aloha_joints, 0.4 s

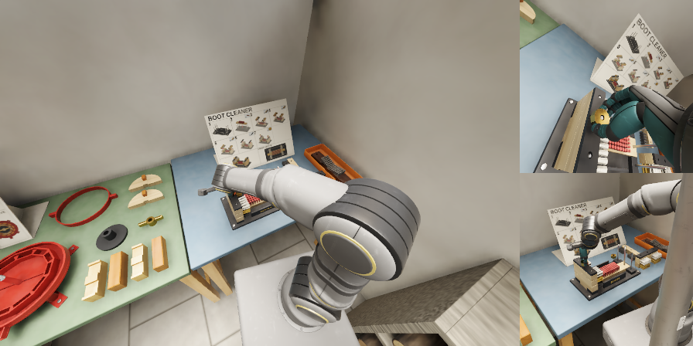R joints -52 -4 -20 127 -43 36 72, 415 151 140, -2 1 -100, 99 -17 -2, 23, tips 15 22 104, 20 58 106, 5 56 105. Torso joints 507. Base. Camera 17 140 658, 66 -16 -74, -23 -97 0
[-0.902, -0.070, -0.349, 2.213, -0.744, 0.629, 1.251, 0.28, 0.015, 0.022, 0.104, 0.020, 0.058, 0.106, 0.005, 0.056, 0.105, 0.507, 0.000, 0.000, 0.000]

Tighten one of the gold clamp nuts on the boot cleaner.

[-0.952, 0.289, -0.323, 1.807, -0.542, 1.290, 2.051, 0.09, 0.017, 0.040, 0.099, 0.018, 0.043, 0.102, 0.005, 0.048, 0.102, 0.506, 0.000, 0.000, 0.000]
